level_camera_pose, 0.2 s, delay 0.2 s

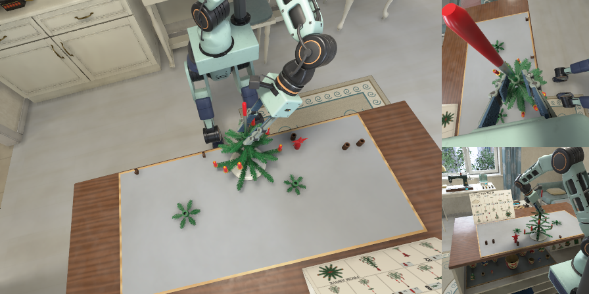R 0 599 329, -54 81 -20, -35 0 94, 37. Camera 849, -12 90 43, 99 13 0
R500650332446581480465500594037

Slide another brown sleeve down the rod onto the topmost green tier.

R508647335447581477460500592033
